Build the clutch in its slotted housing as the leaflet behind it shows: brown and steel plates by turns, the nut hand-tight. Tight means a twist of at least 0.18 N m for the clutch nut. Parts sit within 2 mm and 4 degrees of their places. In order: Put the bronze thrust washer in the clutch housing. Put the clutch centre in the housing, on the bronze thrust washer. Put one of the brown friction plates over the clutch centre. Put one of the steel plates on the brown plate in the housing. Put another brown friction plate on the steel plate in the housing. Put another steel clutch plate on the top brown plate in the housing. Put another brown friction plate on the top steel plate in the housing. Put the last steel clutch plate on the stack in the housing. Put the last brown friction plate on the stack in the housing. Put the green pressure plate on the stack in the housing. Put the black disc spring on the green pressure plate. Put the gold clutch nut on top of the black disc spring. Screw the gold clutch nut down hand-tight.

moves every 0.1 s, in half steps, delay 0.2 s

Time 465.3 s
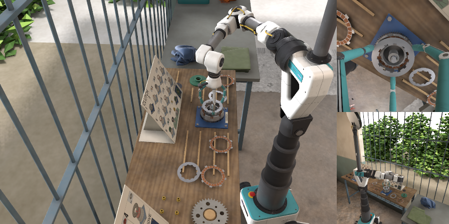C543 R544792569500600500504500600105t500441699i552530700m449530700e584705646

R501498497
hold
R501500497
R501506497
R502510499
R502514499
R502514499
R501514497
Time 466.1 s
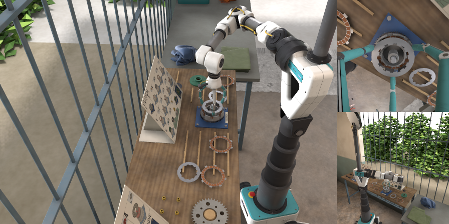C543 R544793569501600500504500600105t500441699i552529700m449530700e584705646

R501510497
hold
hold
Rt500501500i498499500m502498500
Ri499500500m500499500
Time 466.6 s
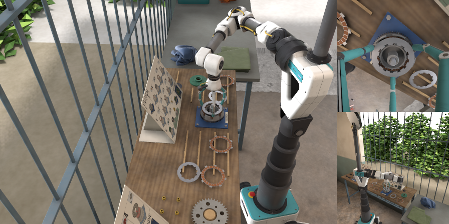C543 R544796569501600500504500600105t500441699i552529699m449529699e584706646

Rt500499500i501500500m499500500
Rt500499500i501501500m499501500
Rt500498500i502501500m498502500
Rt500497500i503502500m497502500
Rt500494500i506504500m494504500
Rt500493500i509506500m492504500
Rm495503500
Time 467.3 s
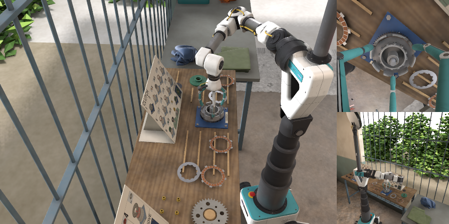C543 R544796569501600500504500600113t500437699i555531699m445532699e584706646

Ri502501500
Ri498499500
Ri498499500
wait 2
R502488495
R505478490
R506470470501502502500
R510472445501504502500
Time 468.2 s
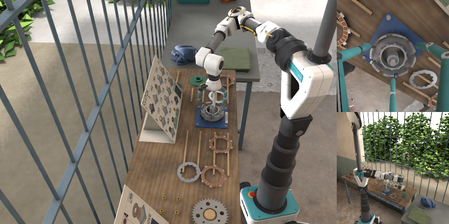C543 R544796569501600500504500600124t500432699i560534699m441534699e584706646

R512484412500506500500
R517496385500508500500
R519508367500510500500e400598422
R521514360500510500500
R522520358500510500500
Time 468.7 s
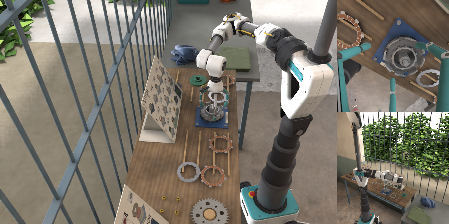C543 R545792555500600500507500600124t500432699i560534699m441534699e571719637

R520524360500510500500
R520526369500510500500
R519524386500510500500
R515518413
R512514440501506502500
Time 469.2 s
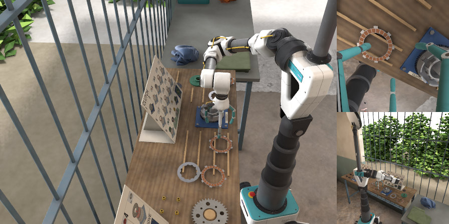C543 R549797528501600500514500599124t500432699i560534699m441534699e552738613

R507506467
hold
R504500494498500501500
hold
hold
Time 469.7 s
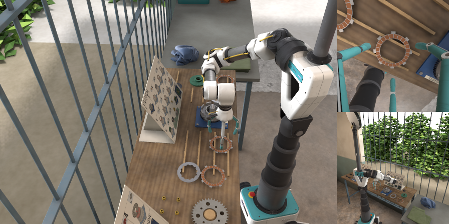C543 R550799518500600501518499598124t500432699i560534699m441534699e549743605

hold
R502508499
R500520500
R500540500
R500554500
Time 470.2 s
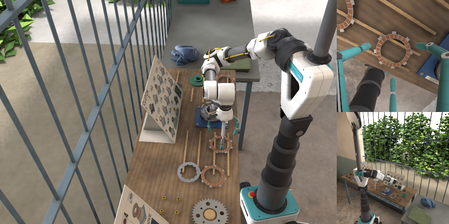C543 R550800518500600500517500598124t500432699i560534699m441534699e550743606

R504556499
R504546499
R504534499
R501522497
R501514497
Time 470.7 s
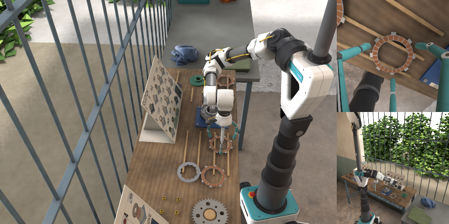C543 R550810519500600500517500598124t500432699i560534699m441534699e553746607

hold
hold
hold
Rt500506500i495497500m505497500
Rt500511500i490494500m510494500
Rt500512500i489494500m511493500
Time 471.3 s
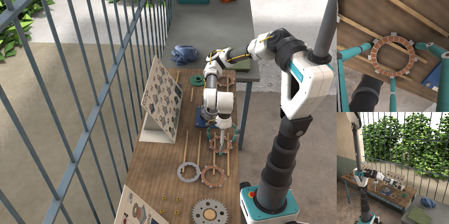C543 R550812519500600500517500598124t500432699i560535699m441534699e553746607

Rt500501500i497498501m503498501
hold
hold
Rt500501500
Rt500501500
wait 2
R502492499
R503482501
R501466515500498500500m502499500
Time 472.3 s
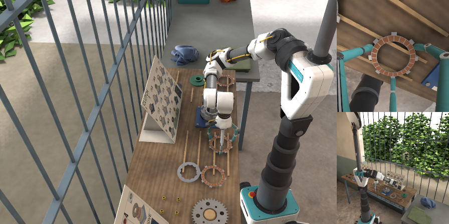C543 R550812519500600500517500598112t500439699i554532700m446531699e553746607

R499452532500494500500
R496438559500488500500i498500500
R492428582500484500500
R490420600500480500500
R489418609500478500500
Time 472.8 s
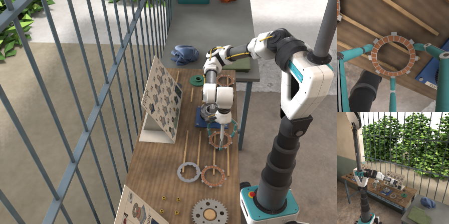C543 R550805524500600500514500599112t500439699i555531700m446531700e554739614

R489422615502478499500
R491430619502478499500
R489448619502480499500
R491472619500482500500
R492500610500482500500m502500500
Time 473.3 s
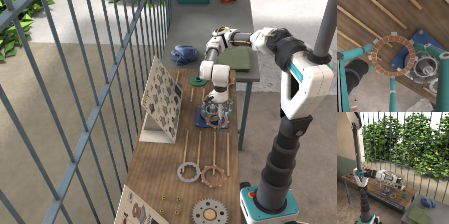C543 R547790547500600500499500600112t500439699i555532700m446531700e568719635

R491520597500484500500
R493526573502486499500
R495522549i499499500m502499500
R499514526
R500506511501498502500
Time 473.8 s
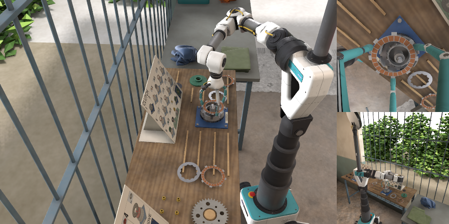C543 R545791567500600500487500599112t500439699i555532700m446532700e584704646

hold
Ri498500500
Rm501499500
hold
R503500497
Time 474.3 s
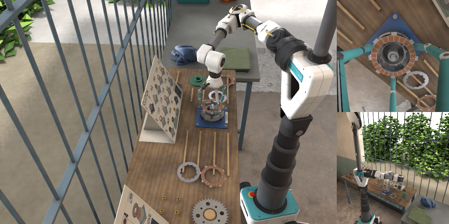C543 R545792570500600500486500599112t500439699i555532700m446531700e585703647

R503504497m502499500
R503510497
R503514497
R503514497
R503514497
R503510497i499499500m502500500
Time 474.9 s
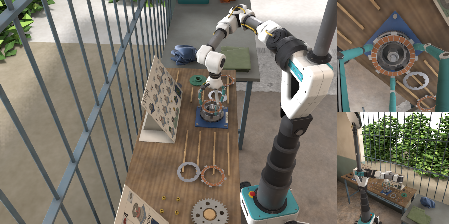C543 R545794570500600500486500599112t500439699i555532700m446531699e585704646

hold
hold
hold
Rm501499500
Ri499500500
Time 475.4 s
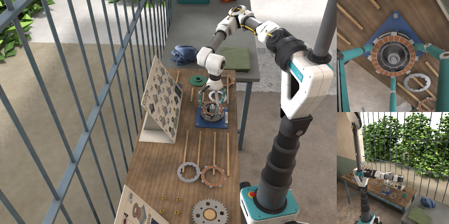C543 R545796570500600500486500599112t500439699i555531700m446532699e584705646

Rt500499500i501500500m499500500
Rt500498500i501501500m499501500
Rt500497500i502501500m498502500
Rt500497500i503502500m498502500
Rt500493500i506504500m495503500
Ri508505500
Ri505503500
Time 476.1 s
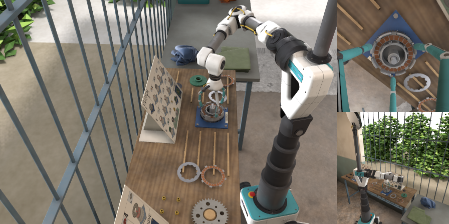C543 R545796570500600500486500599120t500434700i558533700m443534700e584705646

Ri501500500
Rt500499500i498499500m499500500
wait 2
R502488499
R501476504500502500500
R499460520501510502500
R496450536500522504500t500501500i499499500m501499500
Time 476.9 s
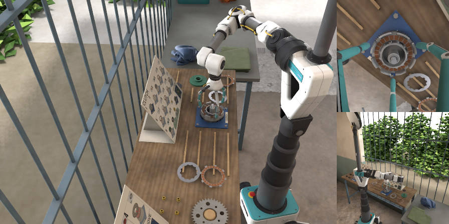C543 R545795570500600500486500599128t500430700i561536700m439535700e585704646

R494448553500534506500t500505500i495497500m506496500
R493454560501540508500t500501500i499499500m501500500
R492464559500536506500
R492474552500526504500m497502500
R492490552499516503500
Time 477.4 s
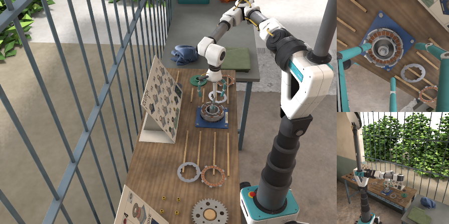C543 R543786580496600501506500600123t500431700i559534700m442534700e594692650

R492504554499512503500t500501500i499500500m501499500
R491516557500516504500m500499500
R491520557500524504500i500500499
R491522557498532507500i499500500
R492524558497540510500m501500500e538470499
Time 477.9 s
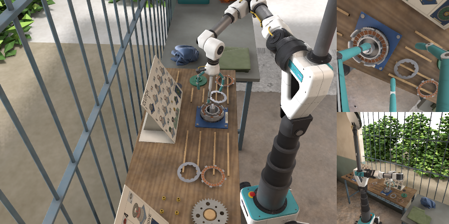C543 R541787591494600500519501598124t500432700i559534700m441534700e602683651

R490526566497544510500t500501500i499499500
R490530572497546510500t500502500
R490532576497546510500t500505500i494496500m506497500
R490532576497544510500t500501500i499500500m501499500
R491526561499534509500i501501500
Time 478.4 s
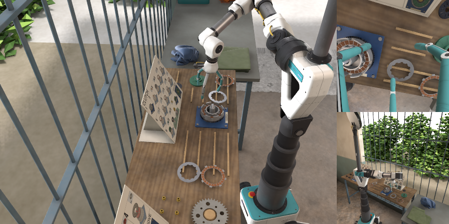C543 R538793605488599501546505588119t500434699i557533699m442533700e609678651

R493516545498524507500
R496508525500514504500
hold
hold
hold
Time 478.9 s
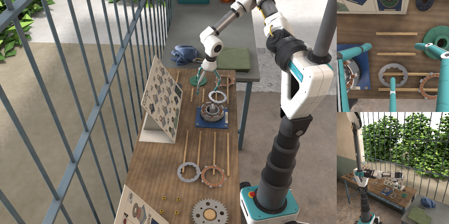C543 R536797614484599502561508579120t500434700i558534699m443533700e611675650

hold
R503502490500496500500
R502508482500492500500
R500520472500486500500
R499532468500484500500
R497544474
R496550484
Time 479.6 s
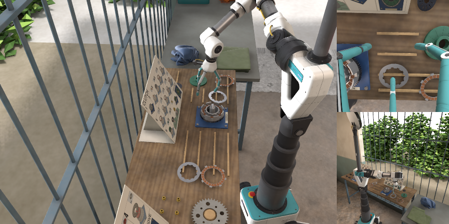C543 R536799612484599501557508582120t500434700i558534699m443533700e609678651

R497544491
R496534495
R499524496
R499518498
hold
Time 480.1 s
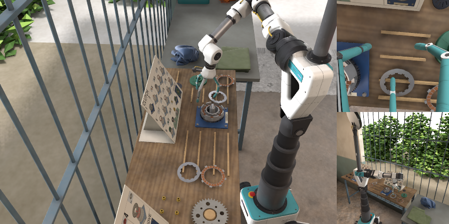C543 R535808609484599501554508584120t500434700i558534699m443533700e604683651

hold
hold
hold
R497498497
R491498493
R486496490m500501500
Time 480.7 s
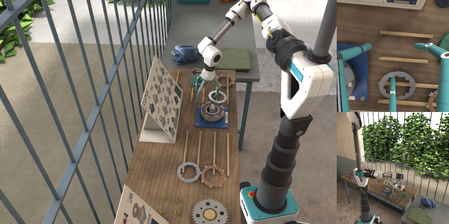C543 R534810609484599501554508584120t500434700i558534699m443533699e603684651

R483492489
R481492488
R479494489
R476496488m500499500
R474496488
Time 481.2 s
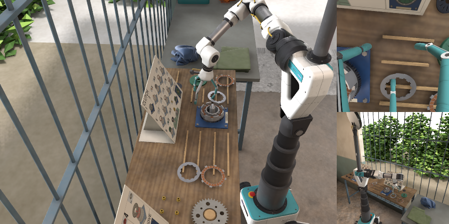C543 R531809608484599501554508584120t500434700i558534699m442534699e601687651

R475496486
R475498486
R476498488
R476498488
R481498490
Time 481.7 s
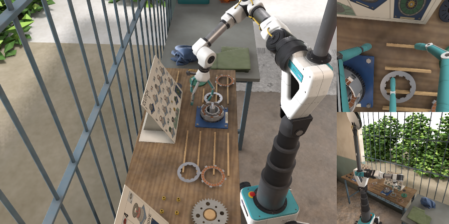C543 R525809606484599501554508584120t500434700i558534699m442533699e598691650

R486496492
R494486496
R504472499
R519464499501504497500
R537460501500510494500
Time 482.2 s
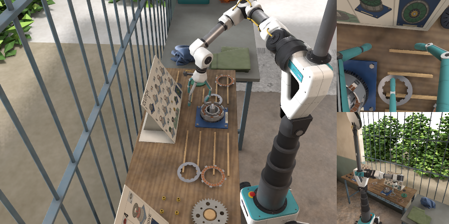C543 R522808605484599501554508584120t500434700i558534699m442533699e596692650

R563466502498520488500
R583472505496528482500
R594478506497532480500
R591480504497532480500
R573484503498524484500
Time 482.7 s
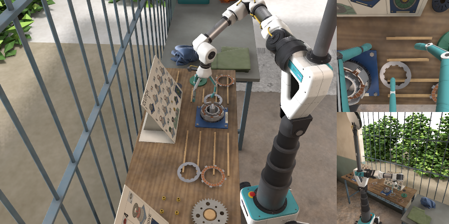C543 R535801606492600501565504576120t500434700i558534699m442533699e602685651

R552488502498518490500
R530492501
hold
R507498497
R503498497499500498500
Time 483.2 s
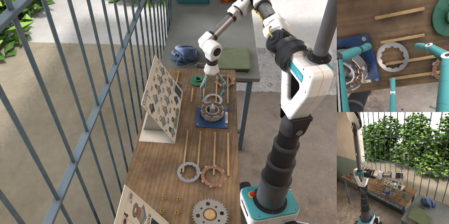C543 R545799607499600500574500567120t500434700i558534699m442533699e607679651

hold
hold
hold
R500500496499506498500t500501500i498499500m502499500
R498500494497512497500t500509500i488493500m512493500
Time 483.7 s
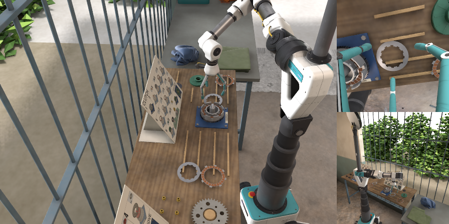C543 R545800606500600500574500567120t500434700i558534699m442533699e606680651

R495502493496516495500t500502500i498499500m502499500
R493502492496518495500t500505500i496498500m504498500
R493502492496520495500t500503500i496497500m504498500
R495502491495520493500t500514499i482489499m518490499
R495502491495522493500t500501500i499499500m501500500
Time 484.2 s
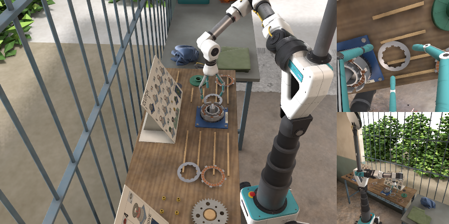C543 R544800605503600497581499559105t500441700i551529699m449529699e605682651

R495502491495520493500t500503500i499500500m501500500
R495502491496520495500t500502500i499500500m501499500
R493502492496520495500t500513499i484491498m516490498
R493502492495522493500t500502500i499499500m501499500
R493502492495522493500t500503501i499499501m501500501
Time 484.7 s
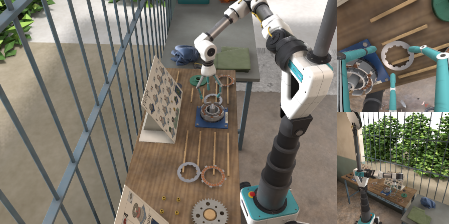C543 R543801604507600493588497547080t500451699i539523699m461522699e603684651

R495502491495520493500t500505501i500500501m500500501
R495502491496520495500t500509500
R495502491496520495500t500505500i496497500m504497500
R495502493495522493500t500505500i496497500m504498500
R495502493493520494500t500505500i496497500m504498500
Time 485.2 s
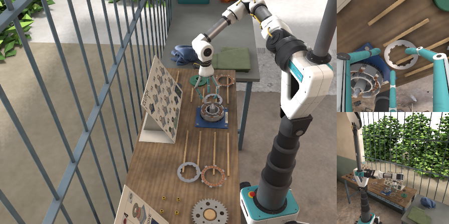C543 R542802602510599489594494534068t500460700i535520699m465520700e601687651

R495502493493520494500t500507500i494497500m506497500
R495504493496520495500t500505500
R497504493496522495500t500505500i494497500m506497500
R497504493495520493500t500505500m505497500
R498504494495520493500t500508500i494496500m506496500
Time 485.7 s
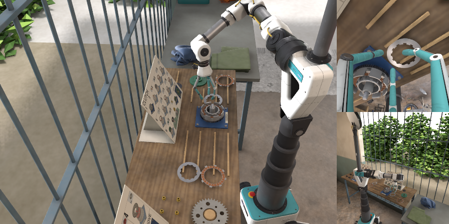C543 R540803601512598484598491520052t500468700i528516700m472516700e599688651

R498504494495520493500t500506500
R498506494496520495500t500506500i495498500m505497500
R498516490497514497500t500504500i495498500m505498500
R501528485t500509498i489494497m511494497
R503536484t500501500i499499500m502499500
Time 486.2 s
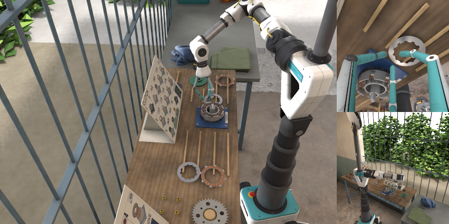C543 R540805600514597479599487507033t500478700i520512700m480512700e598690651

R505536485i501500500
R505530492
R505522492
R504512494
R505506496
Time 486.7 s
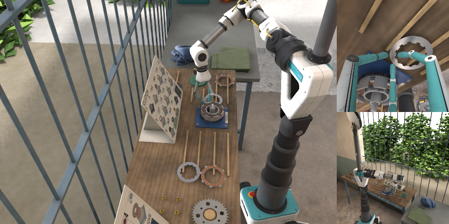C543 R540811598514597478599487506029t500480699i518510699m482511700e596694650

Ri500500501
Rt500498501
hold
Ri501500501
Rt500504501i497498501m504497500
hold
Rt500505500m504497500
Rt500505500i496497500m505498500
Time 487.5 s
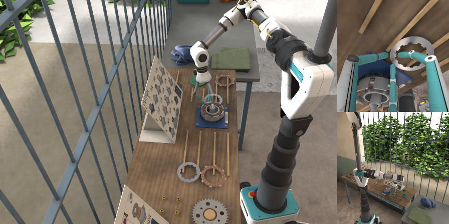C543 R540811598513597479599488506025t500481700i517511699m484509700e596694650

Rt500505500i496497500m505498500
Rt500505500m505498500
Rt500504500i497497500m504497500
Rt500504500i497497500m504497500
Rt500499500m504497500
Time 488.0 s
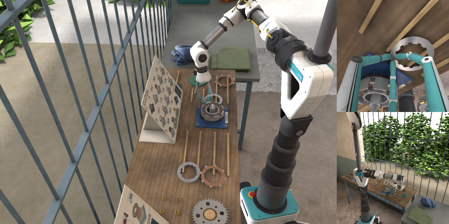C543 R540812597513597478599488506011t500489699i511508699m491506700e596694650

Ri497497500m505498500
Ri497497500m504498500
hold
Rt500499501i497497501
Ri496497500
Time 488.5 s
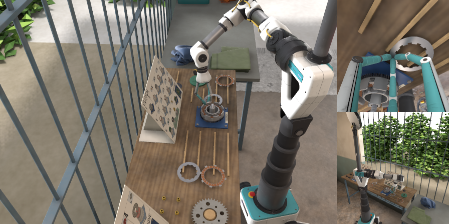C543 R540812597514597478599487506004t500488699i508506700m497502700e596694650

Ri496496500
Rt500499500i495496500
hold
Rt500503499i497496498m505498498
Rt500509497i491492495m511494495
Rt500514495i485488492m517491491
Rt500514495i483487492m517492492
hold
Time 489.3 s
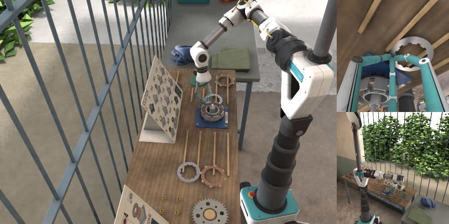C543 R540812597514597478599487506002t500489699i505507699m501498697e596694650

Rm507495497
Rm501499500
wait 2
R507494497
R509488497
R509480497
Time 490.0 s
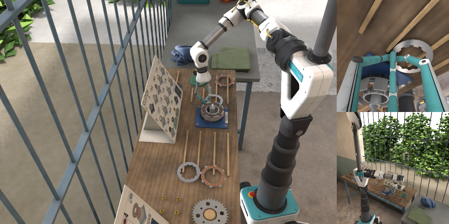C543 R540812597514597478599487506011t500490698i504509699m515492692e596694650

R505472496
R502470495
R502472495
R503480497t500509497i492486494m497501501
Rt500507498i497488496m495503503
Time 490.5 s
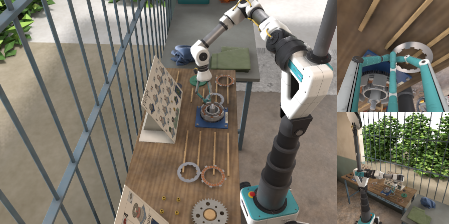C543 R541808597514597478599487506010t500491698i497509698m515492691e597691650

hold
R501496497
hold
hold
R505496507
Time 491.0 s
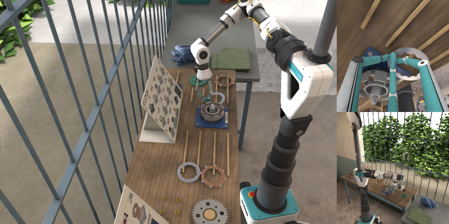C543 R541807597514597478599487506009t500490698i498508698m512493693e598691650

R508496516500502500500
R517496528501508502500
R523496532500516506500e533466503
R530498536502528510500e548452503
R532498535501538515500
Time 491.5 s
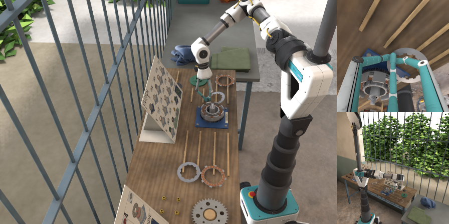C543 R542807600513597478599488504008t500490699i497508697m512494693e600687651

R537500535502544516500
R539500535502548516500
R539502535502548516500
R538502533502548516500
R538502533503546518500
